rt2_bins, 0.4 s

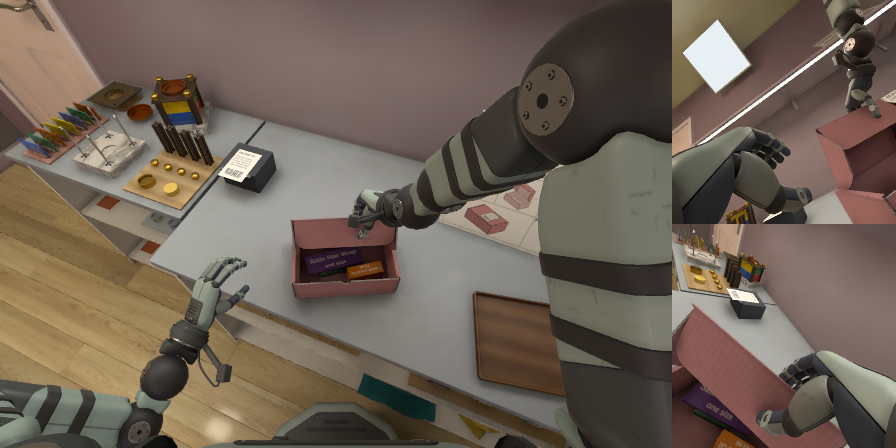R 507 -48 175, -5 28 -96, 99 11 -2, 39, tips 13 12 104, 17 62 105, 3 64 105, -11 63 103. L 395 183 154, 75 -53 -41, -49 -3 -87, 45, tips 13 -11 104, 18 -68 106, 3 -68 105, -10 -68 102. Base. Head 0 54. Camera 125 1 710, 58 0 -81, 0 -100 0

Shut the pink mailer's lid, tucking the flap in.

0 109 127 111 130 71 128 115 127 122 129 128 135 128 128 134 128 128 137 127 128 128 128 128 128 128 112 128 128 128 128 128 128 128 128 128 128 128 128 128 128 128 128 128
